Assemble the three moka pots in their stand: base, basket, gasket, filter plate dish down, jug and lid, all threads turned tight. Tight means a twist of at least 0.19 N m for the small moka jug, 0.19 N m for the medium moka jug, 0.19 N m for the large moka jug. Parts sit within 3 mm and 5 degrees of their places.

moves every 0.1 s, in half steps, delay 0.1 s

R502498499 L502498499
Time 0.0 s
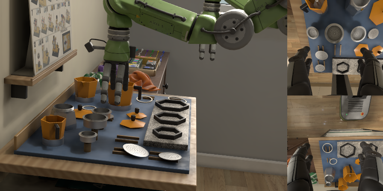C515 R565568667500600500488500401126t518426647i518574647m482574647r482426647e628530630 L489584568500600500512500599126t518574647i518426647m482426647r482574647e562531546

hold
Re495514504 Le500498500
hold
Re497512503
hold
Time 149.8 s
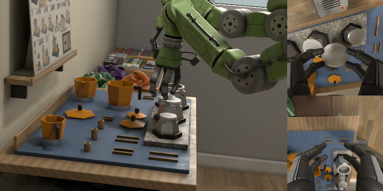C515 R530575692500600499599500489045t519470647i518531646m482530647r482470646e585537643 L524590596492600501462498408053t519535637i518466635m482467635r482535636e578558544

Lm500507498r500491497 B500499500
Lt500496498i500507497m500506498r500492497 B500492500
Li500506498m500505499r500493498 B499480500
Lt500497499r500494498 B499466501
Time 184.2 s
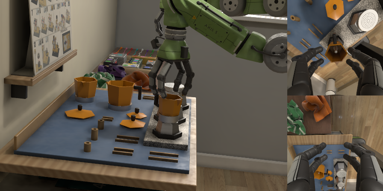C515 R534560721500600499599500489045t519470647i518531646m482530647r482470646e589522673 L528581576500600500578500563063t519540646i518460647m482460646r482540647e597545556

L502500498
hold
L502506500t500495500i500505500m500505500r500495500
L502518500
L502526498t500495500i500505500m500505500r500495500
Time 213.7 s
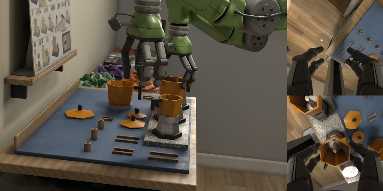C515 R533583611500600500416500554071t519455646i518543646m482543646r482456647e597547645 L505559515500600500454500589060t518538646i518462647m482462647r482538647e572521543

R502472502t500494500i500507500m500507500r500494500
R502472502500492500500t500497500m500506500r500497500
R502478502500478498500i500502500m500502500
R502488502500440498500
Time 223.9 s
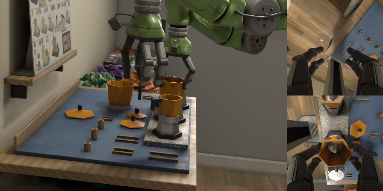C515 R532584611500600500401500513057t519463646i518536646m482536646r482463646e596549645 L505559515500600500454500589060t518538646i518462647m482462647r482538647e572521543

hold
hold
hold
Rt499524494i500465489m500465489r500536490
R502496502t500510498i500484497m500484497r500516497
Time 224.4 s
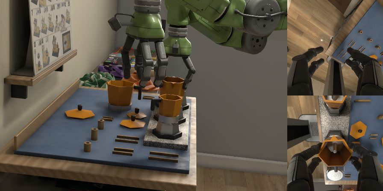C515 R532584611500600500400500510057t519463646i518536646m482536646r482463646e596549645 L505559515500600500454500589060t518538646i518462647m482462647r482538647e572521543

R502494502t500499500i500500501m500500501r500500501
R502494502t500499500i500501500m500501500r500499500
R502492502t500499500i500501500m500501500r500499500
R504490502t500499500i500501500m500501500r500499500
R504484502t500496500i500504500m500504500r500497500
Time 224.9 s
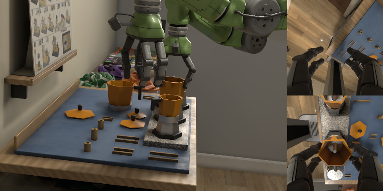C515 R532583611500600500400500510062t519461646i518539647m482538647r482460647e596548645 L505559515500600500454500589060t518538646i518462647m482462647r482538647e572521543

R502476500t499492500i500508499m500509499r500492499
R502478502t499492500i500509499m500509499r500492499
R502484502t499496500i500505500m500505500r500496500
Rt500500501i500501500m500501500
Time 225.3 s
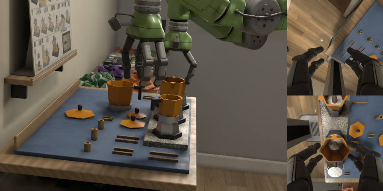C515 R532579611500600500400500510076t519453646i518546646m482546646r482454646e596545645 L505559515500600500454500589060t518538646i518462647m482462647r482538647e572521543

R502496502t500501500
Rt500501500
hold
R502496502t500497500i500502500m500503500r500497500
R498478504500496500500t500491500i500508500m500508500r500492500
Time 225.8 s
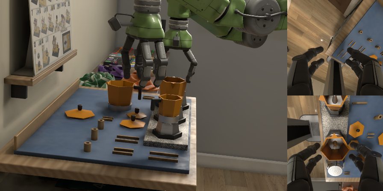C515 R532579611500600500400500510078t518453647i518547646m482547646r482453647e596544645 L505559515500600500454500589060t518538646i518462647m482462647r482538647e572521543

R489460513500486500500t500491500i500509500m500509500r500491500
R463470541500456500500
R436494568500426500500
R417514582500408500500t500499500
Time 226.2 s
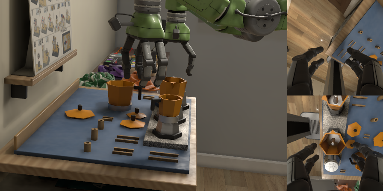C515 R529573614501600500400501496094t518444647i518555646m482555646r482445647e594538645 L505559515500600500454500589060t518538646i518462647m482462647r482538647e572521543

R412524587498402502500
R412530589498402502500
R414532589500402502500
R417532584500404504500
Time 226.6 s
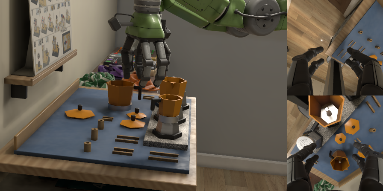C515 R511578632501600499425500434096t518444647i518556646m482556646r482444647e583536647 L505559515500600500454500589060t518538646i518462647m482462647r482538647e572521543

R423532578500412504500
R439538562500432504500
R459542543500452504500
R481540522500474502500
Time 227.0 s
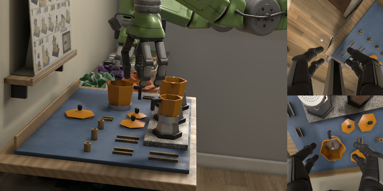C515 R495585647501600499476500403096t518444647i518556646m482556646r482444647e571533651 L505559515500600500454500589060t518538646i518462647m482462647r482538647e573521543

R495528507
R502516502
R502506500
R502502502502500502500
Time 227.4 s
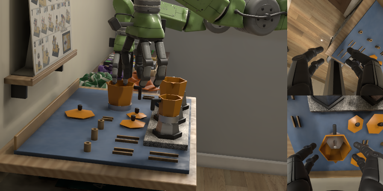C515 R492592650500600499488499401096t518444647i518556646m482556646r482444647e569535652 L505559515500600500454500589060t518538646i518462647m482462647r482538647e573521543

hold
hold
R502500500
hold
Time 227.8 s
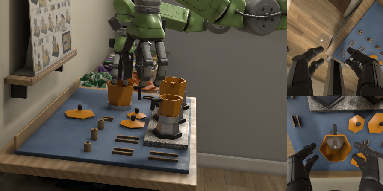C515 R492592650500600500488500401096t518444647i518556646m482556646r482444647e569535652 L505559515500600500454500589060t518538646i518462647m482462647r482538647e573521543

hold
R502508500
R500520500
R500526500
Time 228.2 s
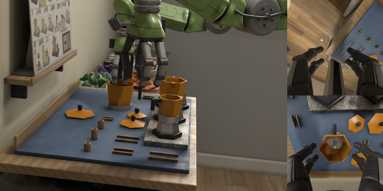C515 R492593650500600500488500401096t518444647i518556646m482556646r482444647e569535652 L505559515500600500454500589060t518538646i518462647m482462647r482538647e573521543

R500526500
R500520500
R500514502
R500506502
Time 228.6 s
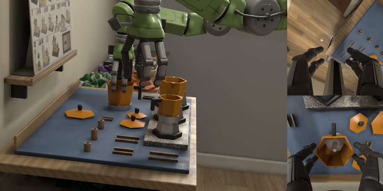C515 R491598650500600500488500401096t518444647i518556646m482556646r482444647e569537652 L505559515500600500454500589060t518538646i518462647m482462647r482538647e573521543

R502502502498500500500
hold
hold
Rt500504500i500496500m500496500r500503500
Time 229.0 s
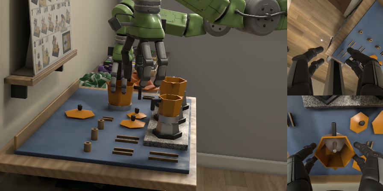C515 R491599650500600500488500401096t518444647i518556646m482556646r482444647e569537652 L505559515500600500454500589060t518538646i518462647m482462647r482538647e573521543

Rt500506500i500494500m500494500r500505500
Ri500494500
Ri500494500m500494500r500505500
Ri500494500m500494500r500505500
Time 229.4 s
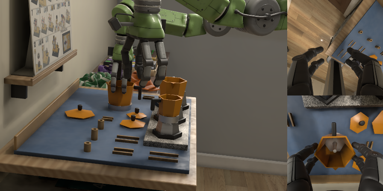C515 R491599650500600500488500401085t518449647i518551646m482551646r482448647e569537652 L505559515500600500454500589060t518538646i518462647m482462647r482538647e573521543

Rt500501500i500494500m500494500r500505500
Rt500503500i500494500m500494500r500505500
Rt500504500i500499500m500499500r500501500
Rt500501500
Rt500510500i500483499m500483499r500517499
Rt500522498i500466494m500466494r500534495
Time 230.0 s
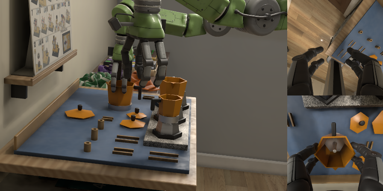C515 R491599650500600500488500401080t518451647i518547646m482547646r482451646e569537652 L505559515500600500454500589060t518538646i518462647m482462647r482538647e573521543

Rt500532495i500454488m500454488r500546489
Rm500456488
hold
R502498500
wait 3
R504474502500496500500
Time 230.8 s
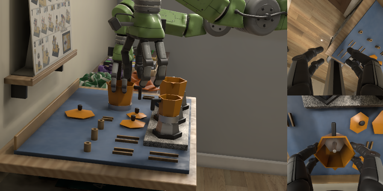C515 R491599650500600500488500401074t519453646i518544646m482543646r482454646e569537652 L505559515500600500454500589060t518538646i518462647m482462647r482538647e573521543

R510448501500486500500
R528424499500456502500
R550416498500424500500
R562422497502402500500
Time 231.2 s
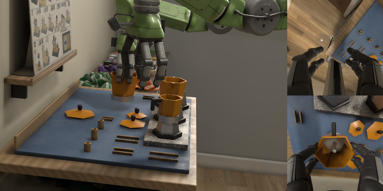C515 R495589650499600500509500400074t519453646i518544646m482543646r482454647e571535652 L505559515500600500454500589060t518538646i518462647m482462647r482538647e573521543

R566436496502392500500
R568450498500390498500
R568456498500388498500
R566464498502388498500e554486500
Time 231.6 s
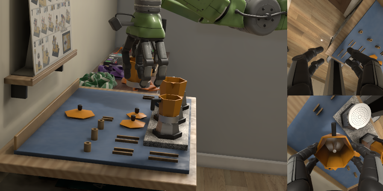C515 R508576649499600500575500434074t519453646i518544646m482543646r482454647e583530652 L505559515500600500454500589060t518538646i518462647m482462647r482538647e573521543

R566470496502390498500e550502500
R568476496502390498500e550512500 Le498500500
R568482498500388498500
R568488498500390498500
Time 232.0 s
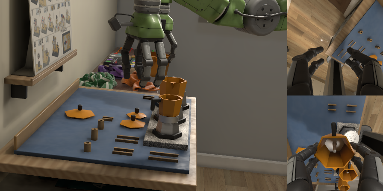C515 R521571648499600500600501506074t519453646i518544646m482543646r482454647e595529652 L505559515500600500454500589060t518538646i518462647m482462647r482538647e572521543

R568492498500390498500
R566496498502394500500
R562498499500400500500
R554504498500414498500
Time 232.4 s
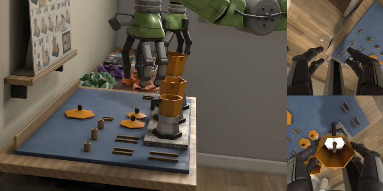C515 R535570648499600500567500574074t519453646i518544646m482543646r482454647e608528653 L505559515500600500454500589060t518538646i518462647m482462647r482538647e572521543

R542510497500430498500
R526516499500458498500
R512520501500482500500
R504516502500496500500
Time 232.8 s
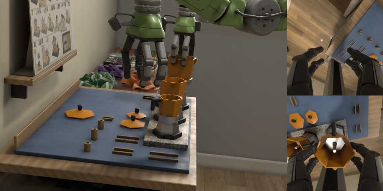C515 R542572647500600500531500595074t519453646i518544646m482543646r482454647e616528653 L505559515500600500454500589060t518538646i518462647m482462647r482538647e572521543

hold
R502500502
hold
hold
hold
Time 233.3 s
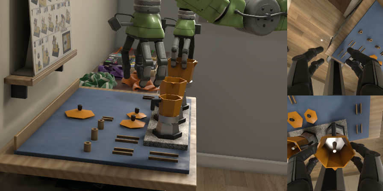C515 R542574647500600500530500595074t519453646i518544646m482543646r482454647e617529653 L505559515500600500454500589060t518538646i518462647m482462647r482538647e572521543

R491498505
R479500511e473512497 Le500498500
R477500513e471516497 Le500496500
R485498508
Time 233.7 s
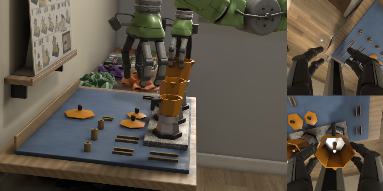C515 R539574649500600500530500595074t519453646i518544646m482543646r482454647e614530653 L505559515500600500454500589060t518538646i518462647m482462647r482538647e572521543

R493496505i501456488m501457488r501544489
Ri501456488m501457488r501544489
R504502502i501456488m501457488r501544489
R504504500i501456488m501457488r501544489
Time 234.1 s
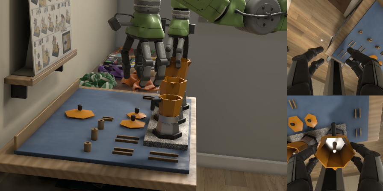C515 R537574650500600500530500595074t519453646i518544646m482543646r482454646e612531653 L505559515500600500454500589060t518538646i518462647m482462647r482538647e573520543

R502508500i501456488m501457488r501544489
R500510500i501456488m501457488r501544489
R500512502i501456488m501457488r502544489
R502510502i502456488m502457488r502544489
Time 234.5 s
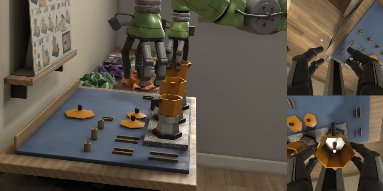C515 R537577649500600500530500595074t519453646i518544646m482543646r482454646e612533653 L505559515500600500454500589060t518538646i518462647m482462647r482538647e572520543

R504506502t499530495i502456488m502457488r502544489
Ri502456488m502457488r502544489
Ri502456488m502457488r502545489
R502502502i502456488m502457488r502544489
R502502502500506500500i502456488m502457488r502544489
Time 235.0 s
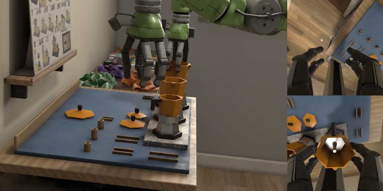C515 R537578650500600500530500595074t519453646i518544646m482543646r482454646e612533653 L505559515500600500454500589060t518538646i518462647m482462647r482538647e572520543

R502502502500544500500i502456488m502457488r502544489
R504502502500588500500i502456488m502457488r502544489
R504502500500612500500i502456488m502457488r502544489
R502502500500616500500i502456488m502457488r502544489
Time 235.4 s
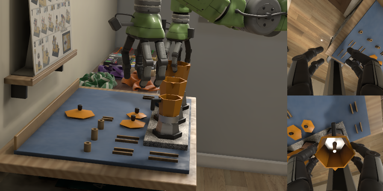C515 R537578649500600500557499582074t519453646i518544646m482543646r482454646e612535653 L505559515500600500454500589060t518538646i518462647m482462647r482538647e572520543

R502502500500616500500i502456488m502457488r502544489e498508500
R502502500500616500500i502456488m502456488r502544489
R502502500500616500500i502456488m502456488r502544489e502502500
R502502502500616502500i502456488m502457488r502544489e502500500
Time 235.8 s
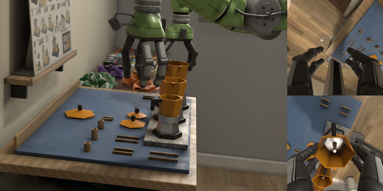C515 R537578649501600500599499513074t519454646i518544646m482544646r482454646e611538653 L505559515500600500454500589060t518538646i518462647m482462647r482538647e572520543

R502502502500616500500i502456488m502457488r502544489e504500500
R502502502500614500500i502456488m502457488r502544489e500502500
R502502502500614500500i502456488m502456488r502544489e500504500
R502502502500614500500i502456488m502456488r502544489e500502500
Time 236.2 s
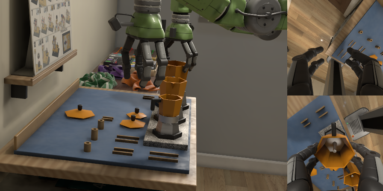C515 R537578649500600500577499436074t519454646i518544646m482544646r482454646e611538653 L505559515500600500454500589060t518538646i518462647m482462647r482538647e573520543

R502502502500616500500i502456488m502456488r502544489e500500500
R502502502500616500500i502456488m502457488r502544489e500500500
R502502502500616500500i502456488m502457488r502544489e500502500
R502502502500616500500i502456488m502456488r502544489e500502500
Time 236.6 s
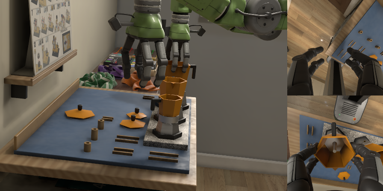C515 R537578649500600499505499400074t519454646i518544646m482544646r482454646e611538653 L505559515500600500454500589060t518538646i518462647m482462647r482538647e573520543

R502502502500614500500i502456488m502456488r502544489e500500500
R502502502500614500500i502456488m502456488r502544489e500500500
R502502504500614500500i502456488m502457488r502544489e498502500
R502502504500614500500i502456488m502457488r502544489e498504500
